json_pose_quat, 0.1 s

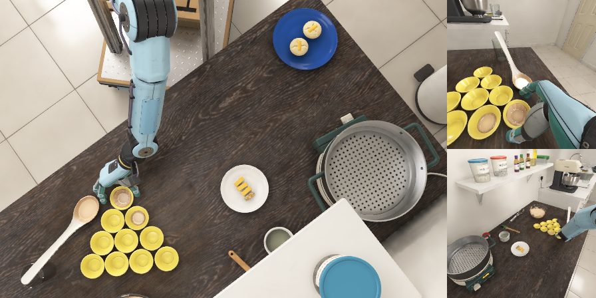R 864 70 41, 53 15 -84, 28 -96 0, 82, tips 15 -2 124, 24 95 126, 6 96 125, -10 40 66, -21 39 60. Camera 859 406 1434, -12 -4 -99, -14 99 -2
{"arm": {"position": [0.864, 0.070, 0.041], "rotation": [0.040, -0.949, -0.133, -0.284], "gripper": 0.082, "thumb": [0.015, -0.002, 0.124], "index": [0.024, 0.095, 0.126], "middle": [0.006, 0.096, 0.125], "ring": [-0.010, 0.040, 0.066], "little": [-0.021, 0.039, 0.060]}}

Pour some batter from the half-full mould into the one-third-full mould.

{"arm": {"position": [0.870, 0.071, 0.023], "middle": [0.006, 0.095, 0.125]}}
